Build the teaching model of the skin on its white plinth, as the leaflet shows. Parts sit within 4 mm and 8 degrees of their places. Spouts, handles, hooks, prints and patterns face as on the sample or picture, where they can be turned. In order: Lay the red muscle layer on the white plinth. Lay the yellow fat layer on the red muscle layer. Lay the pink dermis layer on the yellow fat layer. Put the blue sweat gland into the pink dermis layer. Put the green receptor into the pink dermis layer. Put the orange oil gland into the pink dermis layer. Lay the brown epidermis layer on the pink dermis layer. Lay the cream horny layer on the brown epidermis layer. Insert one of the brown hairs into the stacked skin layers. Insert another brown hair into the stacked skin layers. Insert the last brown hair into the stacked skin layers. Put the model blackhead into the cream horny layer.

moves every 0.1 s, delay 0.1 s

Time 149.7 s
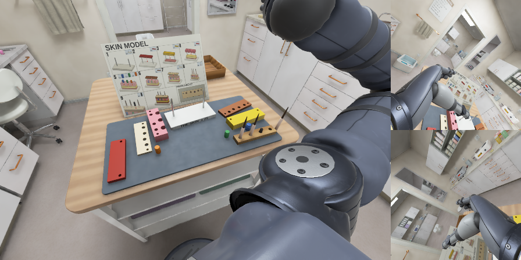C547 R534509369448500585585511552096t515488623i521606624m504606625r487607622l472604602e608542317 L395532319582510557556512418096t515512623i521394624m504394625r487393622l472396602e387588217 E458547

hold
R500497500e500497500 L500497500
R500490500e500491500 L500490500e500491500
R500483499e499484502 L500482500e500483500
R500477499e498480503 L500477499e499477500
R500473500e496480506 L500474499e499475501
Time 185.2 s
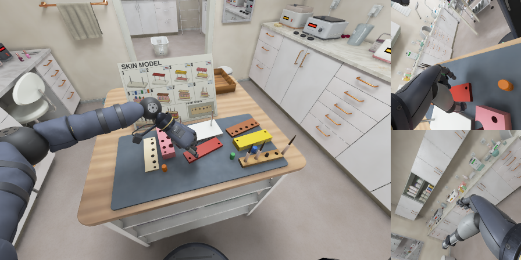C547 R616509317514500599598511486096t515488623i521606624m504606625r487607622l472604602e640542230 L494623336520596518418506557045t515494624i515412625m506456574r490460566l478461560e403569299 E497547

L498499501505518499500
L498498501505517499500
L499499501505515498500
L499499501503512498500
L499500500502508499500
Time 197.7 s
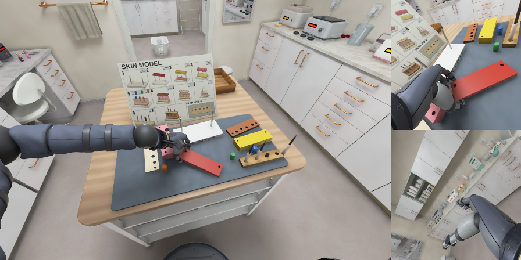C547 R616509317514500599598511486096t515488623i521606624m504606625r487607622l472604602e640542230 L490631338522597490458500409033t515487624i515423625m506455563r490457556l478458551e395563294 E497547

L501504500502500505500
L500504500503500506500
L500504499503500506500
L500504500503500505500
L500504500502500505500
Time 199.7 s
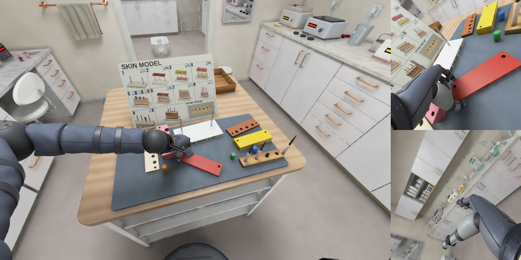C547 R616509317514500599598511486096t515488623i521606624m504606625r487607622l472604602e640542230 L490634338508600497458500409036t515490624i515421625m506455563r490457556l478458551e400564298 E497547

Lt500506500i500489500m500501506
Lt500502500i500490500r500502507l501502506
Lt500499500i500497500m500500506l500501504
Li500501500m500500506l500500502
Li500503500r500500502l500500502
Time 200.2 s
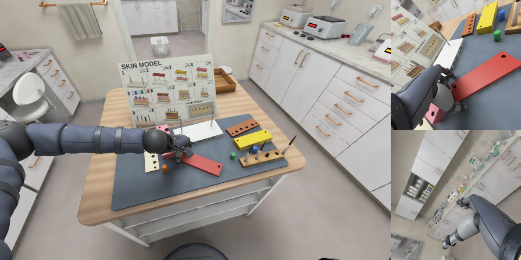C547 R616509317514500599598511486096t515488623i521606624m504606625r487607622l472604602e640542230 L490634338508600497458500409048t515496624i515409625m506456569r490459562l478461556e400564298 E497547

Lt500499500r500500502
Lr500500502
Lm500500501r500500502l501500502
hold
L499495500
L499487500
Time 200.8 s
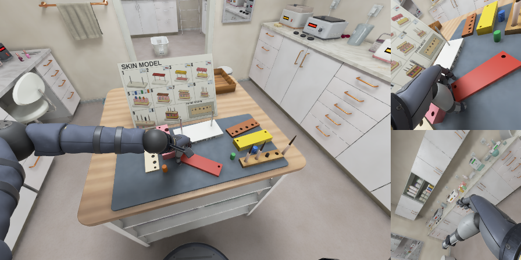C547 R616509317514500599598511486096t515488623i521606624m504606625r487607622l472604602e640542230 L490634338508600497458500409046t515495624i515412625m506456574r490459566l479461559e400564298 E497547

L500477500
L500468499
L500470500
L500477500e501483501
L500487500e501488501
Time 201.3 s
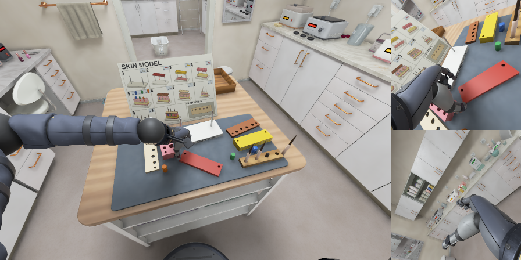C547 R616509317514500599598511486096t515488623i521606624m504606625r487607622l472604602e640542230 L490622338508600497458500409045t515495624i515412625m506456574r490459566l479461559e399557298 E497547

Le501496500
hold
hold
hold
Lt500501500i501498500m500500502
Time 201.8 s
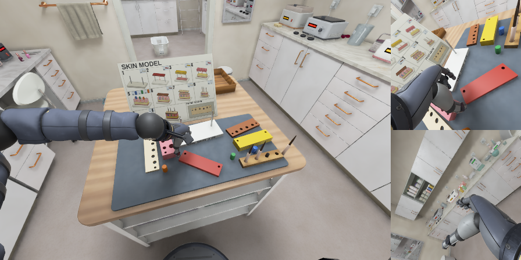C547 R616509317514500599598511486096t515488623i521606624m504606625r487607622l472604602e640542230 L490619338508600497458500409045t515495624i515412625m506456574r490459566l479461559e399554298 E497547

Lt500506501i503493501m499498518
Lt500512500i506488500m498482538
Lt500515499i506488500m499449547
Lt500512498i506490498m501445534
Lm502456513
Li502496499m501478500
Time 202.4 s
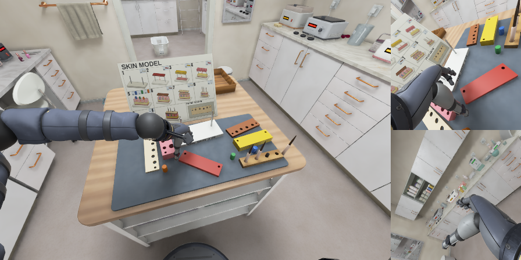C547 R616509317514500599598511486096t515488623i521606624m504606625r487607622l472604602e640542230 L490619338508600497458500409088t515510624i522398625m505416625r490459566l479461559e399554298 E497547

hold
Lt500498501i500504501m500502500
L506501497500499501500t500489501i500512501m500512500
L514503493501499502500t500489501i500513501
L525506487501499504500t500487501i500512500m500511500
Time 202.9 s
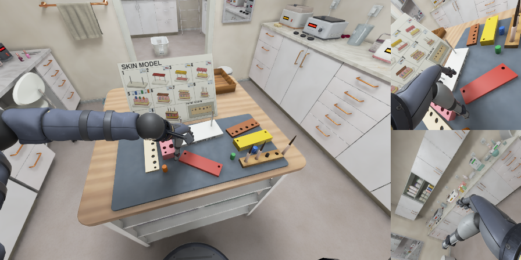C547 R616509317514500599598511486096t515488623i521606624m504606625r487607622l472604602e640542230 L491619338507600497458500409095t515510624i523399625m506400625r490459566l479461559e400554298 E497547

L533508483502499505500i500505500m500505500
L532507485502499504500t500495499i500504500m500504500
L524505489501499503500t500498498i500501500
L512503493t500502500i500503500m500503500r500500499
Lt500499500i500501500m500501500r500501500
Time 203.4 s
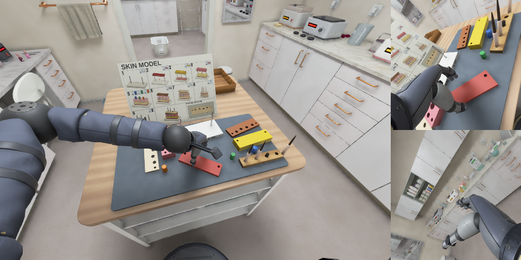C547 R616509317514500599598511486096t515488623i521606624m504606625r487607622l472604602e640542230 L505622331500600499460499408070t515496625i523411625m506411625r490459566l479461559e415558306 E497547

hold
Li500499500
hold
L500506501m500499500e501501500
Re500500500 L500513501501500500500e502506500
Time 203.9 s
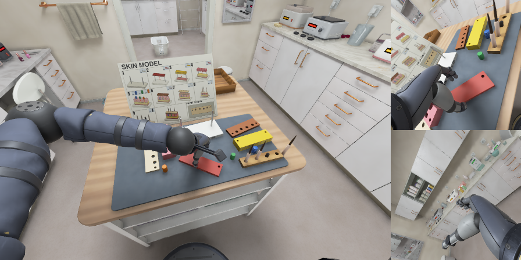C547 R616509317514500599598511486096t515488623i521606624m504606625r487607622l472604602e640542230 L506623330500600499460499408068t515495625i523412625m506412625r490460566l479461559e417558307 E497547

L500519500e501511500
L500523500e503513500
L500520501
L500514500
L500507499
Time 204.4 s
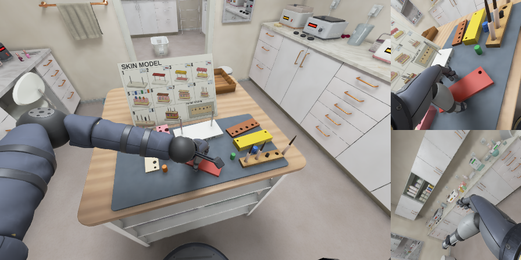C547 R616509317514500599598511486096t515488623i521606624m504606625r487607622l472604602e640542230 L506632330500600500460500408069t515495625i523411625m506411625r490460566l479461559e418563307 E497547

hold
hold
Lt500498500i500502500m500503500
Lt500490500i500511500m500511500
Lt500489500i500512500m500512500
Lt500489500i500511500m500512500
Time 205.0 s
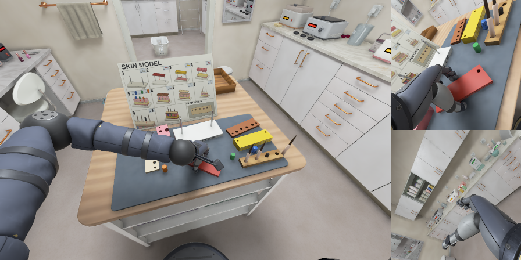C547 R616509317514500599598511486096t515488623i521606624m504606625r487607622l472604602e640542230 L506634330500600500460500408064t515493625i523414625m506414625r490460566l479461559e418564307 E497547

Lt500497500i500501500m500505500
Lt501493499i500503499m500503499
Lt501480497i499509499m500508498r500500497l500500498
Lt502469493i499515497m500514496
Lt502469493i499516497r500500497l501500497
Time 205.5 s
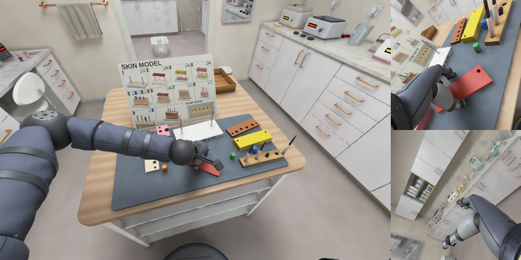C547 R616509317514500599598511486096t515488623i521606624m504606625r487607622l472604602e640542230 L506634330500600500460500408050t515486624i524422625m506422625r490460566l479461559e418564307 E497547

Lt502468492i499518497m500517495r500500497
Lr500500497l501499498
Lt502470493i498517497r500500497l500500498
Lt502471493i498516497m499515496r500500497l500500498
Ll500500498
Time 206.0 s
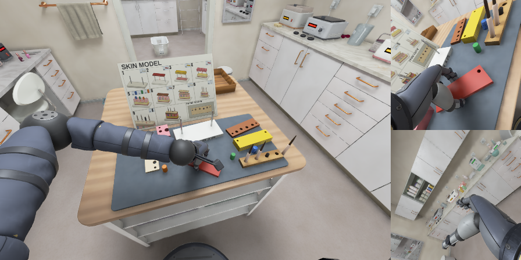C547 R616509317514500599598511486096t515488623i521606624m504606625r487607622l472604602e640542230 L506634330500600500460500408048t515485624i524422625m507422625r490460561l479460556e418564307 E497547

L499493500t503468492i498517497m499516496r500499497l500499498
L498485501500498500500l500499498
L494478503500493500500l500499498
L490475506500487500500
L487473509500484500500m500517495r499499499l500499499e499484501
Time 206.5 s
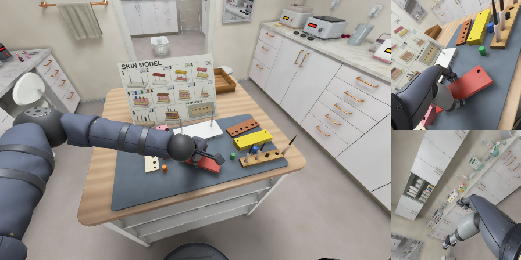C547 R616509317514500599598511486096t515488623i521606624m504606625r487607622l472604602e640542230 L505629331500600500464500407048t515485624i523422625m506422625r490460557l479459552e417562307 E497547

Re500499498 L487472511500483500500
L490471517500482500500
L493470524500481500500r500498499
L498472532500482500500
L504473541500483500500
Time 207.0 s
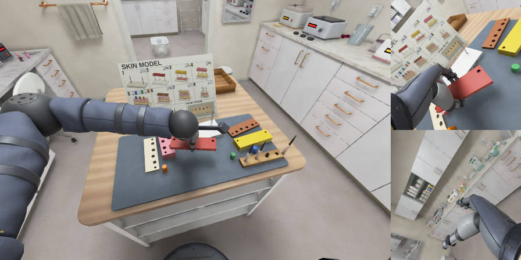C547 R616509317514500599598511486096t515488623i521606624m504606625r487607622l472604602e640542230 L499611341500600500500500400048t515485624i524423625m507422625r490458556l478458551e418553308 E497547

L507475546500485501500
L509476546500486501500e531489507
L509480545500486500500e533490506
L508484542501487500500e534493505
L505498529501491500500e524501503
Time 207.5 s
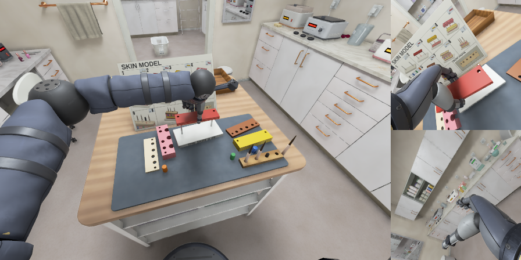C547 R616509317514500599598511486096t515488623i521606624m504606625r487607622l472604602e640542229 L502600363500600499526499403048t515485624i524423625m507422625r490457556l478458551e433548311 E497547

L502511514501496500500e513506502
L500512505
hold
L499500499
hold
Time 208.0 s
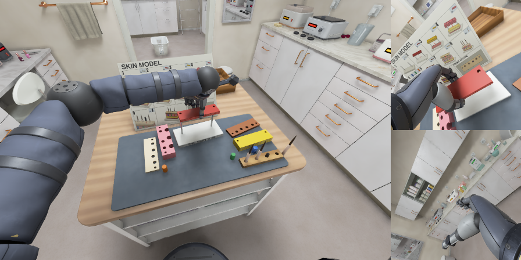C547 R616509317514500599598511486096t515488623i521606624m504606625r487607622l472604602e640542229 L504602371500600500534500406048t515485624i524423625m507422625r490457556l478458551e440549312 E497547

hold
L500501500501499500500
L500502500
L500503499500499500500
L500503499500498500500
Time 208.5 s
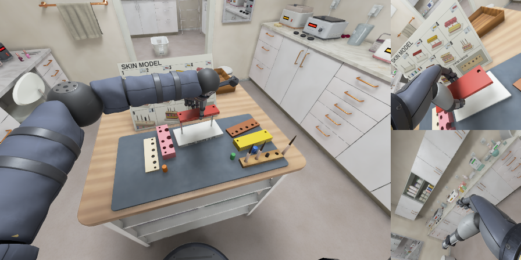C547 R616509317514500599598511486096t515488623i521606624m504606625r487607622l472604602e640542229 L504603371500600501535501406048t515485624i524423625m507422625r490457556l478458551e439549312 E497547

L500504500
L500505500
L500506500
L500505499
L499505499
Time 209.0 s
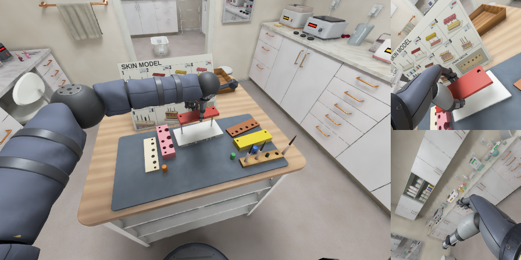C547 R616509317514500599598511486096t515488623i521606624m504606625r487607622l472604602e640542229 L504605371500600501537501407048t515485624i524423625m507422625r490457556l478458551e440551312 E497547

L499505500
L500503500
hold
hold
L500507500t504468492m499517495
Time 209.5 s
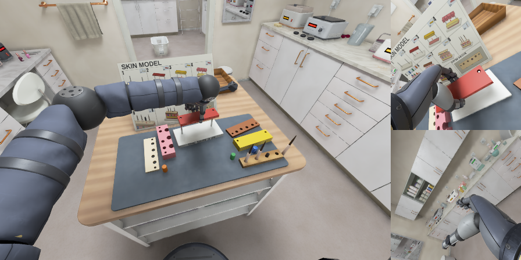C547 R616509317514500599598511486096t515488623i521606624m504606625r487607622l472604602e640542229 L504607371500600501537501407048t515485624i524423625m507422625r490457556l478458551e440552312 E497547

L499516500
L499525500
L500531500e503514500
L500532500501501500500e504514500
L500531500
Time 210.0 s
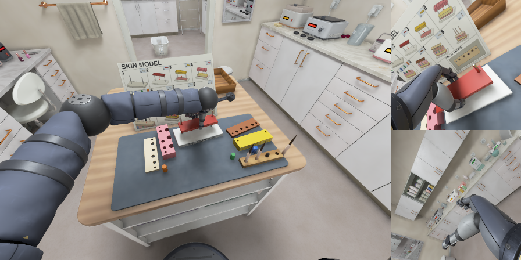C547 R616509317514500599598511486096t515488623i521606624m504606625r487607622l472604602e640542230 L504617371500600500536501407048t515486624i524423625m506423625r490457556l478458551e441557312 E497547

L500525500
L499517500
L499508500
hold
L500500500
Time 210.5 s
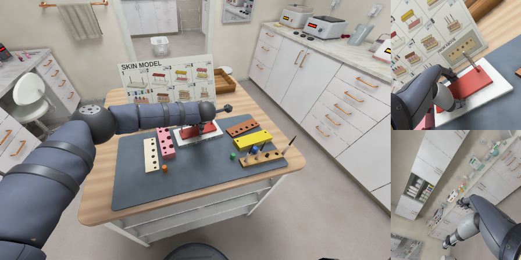C547 R616510317514500599598511486096t515488623i521606624m504606625r487607622l472604602e640541229 L504629371500600501535501407048t516486624i523423625m506423625r490457556l478458551e442564312 E497547

hold
Lt502475495i499513498m500512497
Lt500491499i500504499m500504499
Lt500501500i500499500m500499500
Lt500502500i500498500m500498500
Lt500503500i500497500m500497500
Lt500504500i500496500m500496500
Lt500508500i500491500m500491500r500502504l501502502
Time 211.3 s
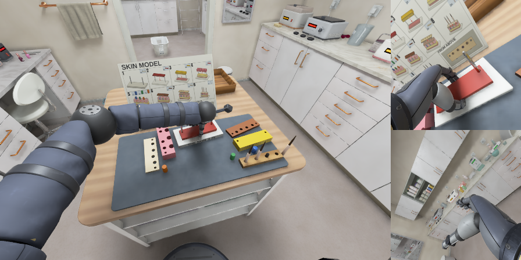C547 R616510317514500599598511486096t515488623i521606624m504606625r487607622l472604602e640541229 L504629371500600501536501407053t516489625i524420625m506420625r490457556l478458551e442564312 E497547

Lt500506500i500493500m500493500r500501504l500501503
Lt500503500r500502507l501502506
hold
Lr500500504l500500503
Lr500500502l500500502
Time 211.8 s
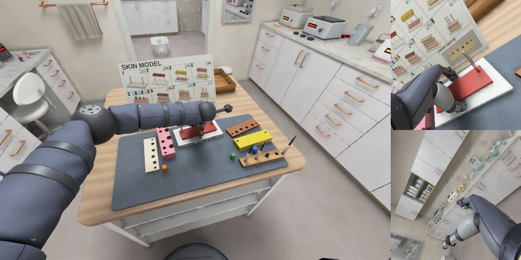C547 R616510317514500599598511486096t515488623i521606624m504606625r487607622l472604602e640541229 L504629371500600501536501407067t516495625i524412625m506412625r490459562l479460557e442564312 E497547

Lr500500502l500500502
hold
Lr500500502
L500499500
L500493500
L500486500
L499477499
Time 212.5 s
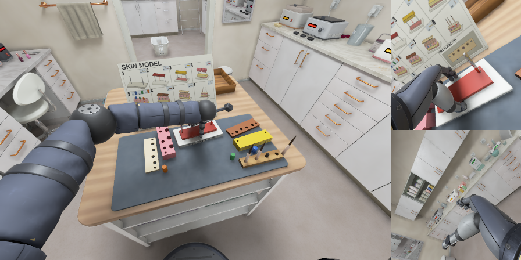C547 R616510317514500599598511486096t515488623i521606624m504606625r487607622l472604602e640541229 L504627371500600501536501407067t515495625i524412625m506412625r490459566l479460559e442564312 E497547

L499469499e497481502
L500463500e497477501
L500461500e498477499
L500462500
L500466500
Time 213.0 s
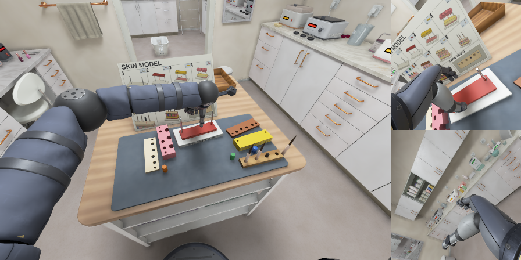C547 R616509317514500599598511486096t515488623i521606624m504606625r487607622l472604602e640542229 L504609371500600502536502407067t515495625i524412625m506412625r490459566l479460559e440553312 E497547

L500473500
L500483500
L500491500
hold
hold
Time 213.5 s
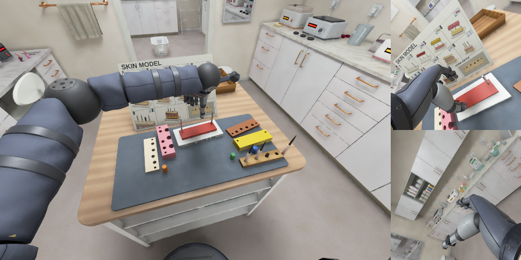C547 R616509317514500599598511486096t515488623i521606624m504606625r487607622l472604602e640542229 L504599371500600501536501407067t515495625i524412625m506412625r490459566l479460559e439548312 E497547

hold
B500500497
B500500488
B500500474
L501500500 B500500460
R502500498 B500500449
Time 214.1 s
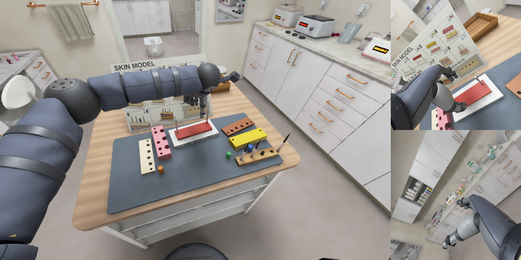C547 R616509317514500599598511486096t515488623i521606624m504606625r487607622l472604602e640542231 L504599371500600501536501407067t515495625i524412625m506412625r490459566l479460559e438548311 E497547

R502500498 L502499499 B500500440
R501500498 L502499499 B500500433
B500500429
B500500427
B500500427
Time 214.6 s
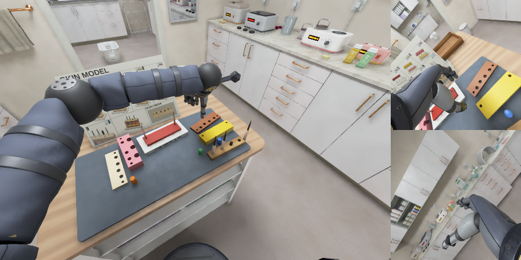C547 R616509316514500599598511487096t515488623i521606624m504606625r487607622l472604602e639541232 L504599371500600501536501407067t515495625i524412625m506412625r490459566l479460559e437548310 E497547

B500500429
B500500434
L499500500 B500500442
B500500452
B500500463
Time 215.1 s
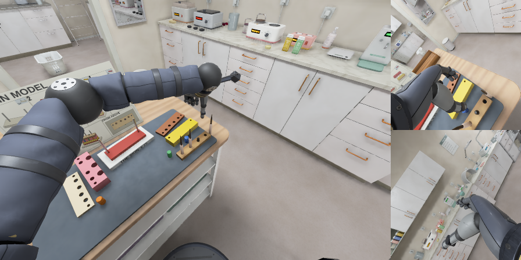C547 R616509316514500599598511487096t515488623i521606624m504606625r487607622l472604602e639541228 L504599371499600501536501407067t515495625i524412625m506412625r490459566l479460559e440548312 E497547

L498500500 B500500475
R498499501 B500500489
R498499502 L497500500500500500500
R498500502
hold
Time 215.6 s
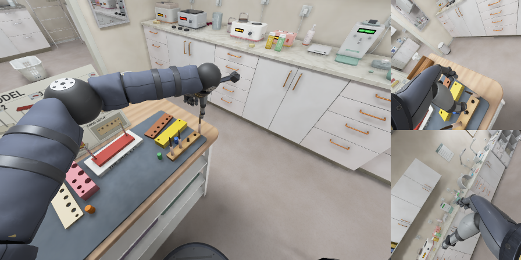C547 R616509317514500599598511486096t515488623i521606624m504606625r487607622l472604602e640542229 L504599371499600501536501407067t515495625i524412625m506412625r490459566l479460559e440548312 E497547

hold
hold
E505500
E526500
E557500
